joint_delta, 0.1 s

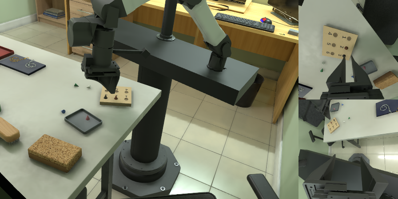R joints 62 -61 148 56 99 -120, 207 -162 184, 42 45 -79, 9 -89 -46, 75. L joints 25 45 69 61 91 -5, 457 120 54, 9 -2 -100, 50 86 3, 18. Camera 998 587 508, -71 -43 -56, -58 81 11

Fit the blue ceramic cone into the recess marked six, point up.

L519546403531516395500
